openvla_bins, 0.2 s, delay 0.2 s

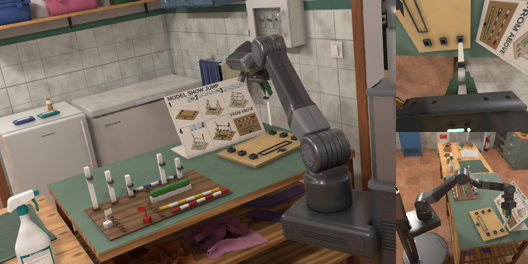R 314 -179 2206, 48 73 50, -59 -16 79, 15. Base. Camera 763, -16 -94 -30

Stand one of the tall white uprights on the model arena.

128 128 128 128 128 128 0 128 128 128
